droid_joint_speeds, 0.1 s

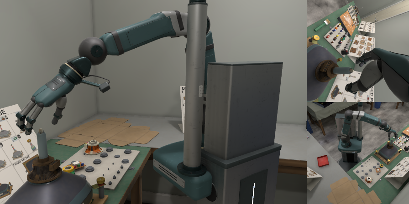R joints -88 6 104 24 -41, 93 561 285, 40 24 -88, -49 87 2, 68, tips 15 5 124, 24 88 126, 6 89 125. Torso joints 489. Base. Camera -579 631 473, 83 -51 -21, -52 -85 0

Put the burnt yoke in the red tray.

[0.01, 0.17, 0.32, -0.50, -0.01, 0.28, 0.000, 0.000, 0.000, 0.000, 0.000, 0.000, 0.000, 0.000, 0.000, 0.000, 0.000, 0.000, 0.00]
